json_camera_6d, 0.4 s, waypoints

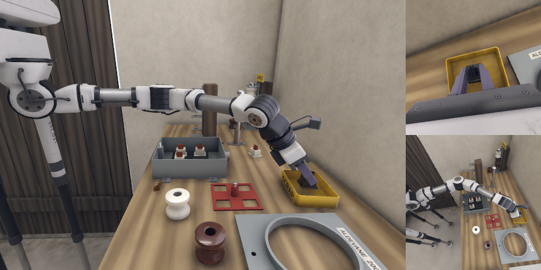R 281 110 535, 62 75 21, -9 34 -94, 26. Base. Camera 330, 1 -94 -33
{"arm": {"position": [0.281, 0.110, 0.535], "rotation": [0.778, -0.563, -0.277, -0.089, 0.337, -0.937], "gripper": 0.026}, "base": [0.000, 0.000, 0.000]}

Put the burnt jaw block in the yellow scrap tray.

{"arm": {"position": [0.282, 0.129, 0.541], "rotation": [0.777, -0.565, -0.277, -0.090, 0.337, -0.937], "gripper": 0.000}, "base": [0.000, 0.000, 0.000]}
